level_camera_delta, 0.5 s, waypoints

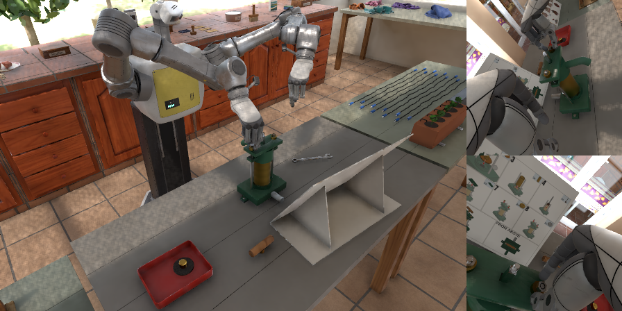R 46 542 850, -1 100 0, 45 1 -89, 10, tips 16 33 134, 17 70 135, 7 48 73, -11 45 66. L 209 499 1066, 0 100 0, 34 0 94, 12, tips 15 -31 134, 16 -70 135, 7 -47 80, -11 -43 71. Base. Camera 765, -2 57 82, 100 3 0

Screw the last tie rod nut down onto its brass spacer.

R500500499501387499501t500499501i500499500m500499506r500498505 L500500500500500500501t500500500i500501500m500500499r500500500 B500500500
